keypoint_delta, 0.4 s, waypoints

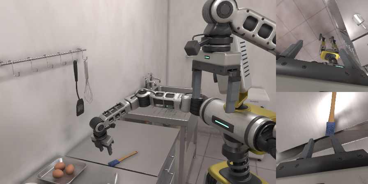R -184 658 1129, 11 92 38, 86 10 -49, 49. L 179 179 542, 0 100 0, -41 0 91, 110. Camera 719, 0 28 96, 100 1 0

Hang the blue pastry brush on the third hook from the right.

R537521538596465538576451510 L500501500
